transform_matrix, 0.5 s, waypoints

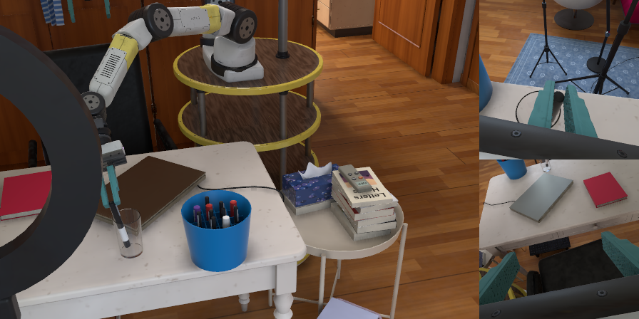R 566 10 1121, -3 79 -62, 100 1 -3, 110. L 545 873 898, -9 82 -57, 99 0 -17, 15. Camera 471 2060 1651, -18 -85 -49, -98 22 -3
right matrix: 0.021 0.999 -0.028 0.566 0.617 0.009 0.787 0.010 0.787 -0.034 -0.617 1.121; gripper: 0.110
left matrix: 0.136 0.986 -0.094 0.545 0.577 -0.002 0.816 0.873 0.805 -0.165 -0.570 0.898; gripper: 0.015

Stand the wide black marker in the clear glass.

right matrix: 0.020 0.999 -0.028 0.566 0.616 0.010 0.787 0.010 0.787 -0.033 -0.616 1.122
left matrix: 0.136 0.986 -0.093 0.545 0.578 -0.002 0.816 0.873 0.805 -0.165 -0.570 0.886; gripper: 0.030
